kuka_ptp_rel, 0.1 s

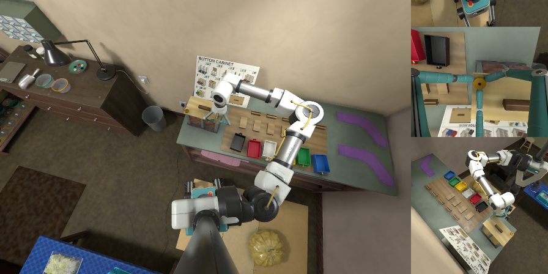R joints 107 42 -103 100 -81 84 -164, 520 -123 162, 0 0 -100, 76 65 0, 28, tips 0 -20 167, 18 10 167, -17 10 167. Torso joints 330. Base. Camera 97 -11 1031, 35 -3 -94, -9 -100 0

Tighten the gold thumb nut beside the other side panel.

PTP_REL {A1 -0.02, A2 0.02, A3 0.00, A4 -0.04, A5 0.08, A6 0.04, A7 0.42}
GRIP(20.6)
SET_thumb({thumb_x 0.0, thumb_y 2.2, thumb_z 0.0})
SET_index({index_x -1.9, index_y -1.0, index_z 0.0})
SET_middle({middle_x 1.9, middle_y -0.9, middle_z 0.0})
